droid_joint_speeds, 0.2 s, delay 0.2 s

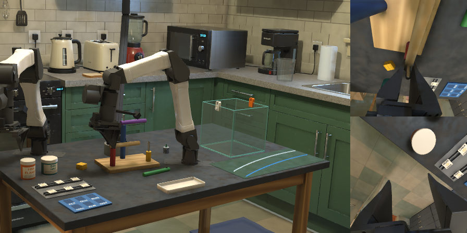R joints 0 22 77 78 89 0, 398 -296 123, 4 1 -100, 0 100 1, 75. L joints 62 12 96 64 90 5, 206 18 98, 7 -13 -99, 84 54 -1, 15. Camera 2075 313 635, -98 -4 -22, -5 100 5

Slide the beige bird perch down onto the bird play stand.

[0.00, 0.00, 0.00, 0.00, 0.00, 0.00, 0.00, 0.00, 0.00, 0.00, 0.00, 0.00, 0.00, 0.26]
